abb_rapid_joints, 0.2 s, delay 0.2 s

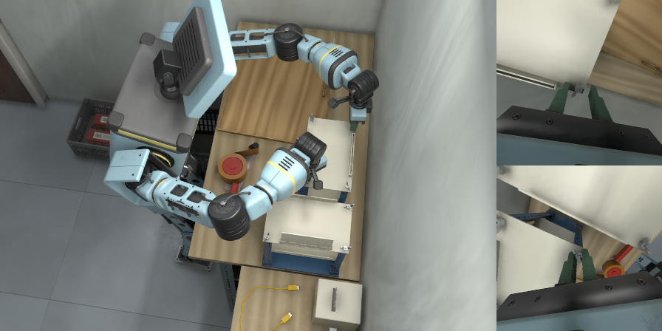R joints 131 24 -107 90 -66 85 109, 490 -103 272, 0 1 -100, -74 -68 0, 12. L joints 114 15 -85 53 -87 101 -132, 610 142 274, 1 0 -100, -16 99 0, 37. Torso joints 485. Base. Camera 507 -849 1778, -12 45 -89, 98 22 -2
T_ROB_R: MoveAbsJ [130.9,23.9,-106.8,89.8,-66.2,84.6,108.8], vmax, fine, tool0;
T_ROB_R: g_MoveTo 11.9;
T_ROB_L: MoveAbsJ [114.5,14.6,-85.3,53.0,-87.5,100.8,-131.8], vmax, fine, tool0;
T_ROB_L: g_MoveTo 37.5;
Set_torso [485.0];
Set_base [0.0,0.0,0.0];

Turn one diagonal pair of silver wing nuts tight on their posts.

T_ROB_R: MoveAbsJ [135.6,22.3,-113.1,89.7,-61.6,80.7,155.1], vmax, fine, tool0;
T_ROB_R: g_MoveTo 0.2;
T_ROB_L: MoveAbsJ [115.9,14.6,-84.2,51.4,-85.5,101.9,-81.7], vmax, fine, tool0;
T_ROB_L: g_MoveTo 40.8;
Set_torso [483.8];
Set_base [-0.1,-0.2,0.0];
